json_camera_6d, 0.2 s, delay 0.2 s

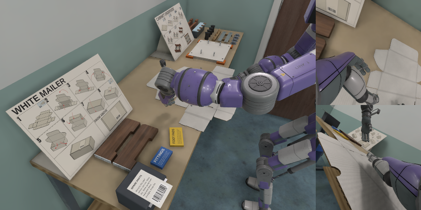R 339 -45 1127, -45 75 49, -87 -24 -43, 29, tips 56 104 74, 27 142 99, 5 153 102, -17 145 97. L 83 -55 924, 64 -5 76, 64 -52 -57, 62, tips 15 -8 125, 21 -85 125, 4 -85 125, -12 -86 122. Base. Camera 1455, -1 -77 -63
{"right": {"position": [0.339, -0.045, 1.127], "rotation": [0.200, 0.619, -0.760, -0.873, -0.240, -0.425], "gripper": 0.029, "thumb": [0.056, 0.104, 0.074], "index": [0.027, 0.142, 0.099], "middle": [0.005, 0.153, 0.102], "ring": [-0.017, 0.145, 0.097]}, "left": {"position": [0.083, -0.055, 0.924], "rotation": [-0.423, -0.855, 0.300, 0.637, -0.516, -0.573], "gripper": 0.062, "thumb": [0.015, -0.008, 0.125], "index": [0.021, -0.085, 0.125], "middle": [0.004, -0.085, 0.125], "ring": [-0.012, -0.086, 0.122]}, "base": [0.000, 0.000, 0.000]}

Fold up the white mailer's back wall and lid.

{"right": {"position": [0.335, -0.026, 1.140], "rotation": [0.209, 0.637, -0.742, -0.848, -0.259, -0.461], "gripper": 0.029, "thumb": [0.056, 0.104, 0.074], "index": [0.027, 0.144, 0.095], "middle": [0.004, 0.153, 0.103], "ring": [-0.017, 0.145, 0.097]}, "left": {"position": [0.067, -0.073, 0.922], "rotation": [-0.660, -0.720, 0.214, 0.454, -0.609, -0.650], "gripper": 0.062, "thumb": [0.015, -0.008, 0.125], "index": [0.021, -0.085, 0.125], "middle": [0.004, -0.085, 0.125], "ring": [-0.012, -0.086, 0.122]}, "base": [0.000, 0.000, 0.000]}
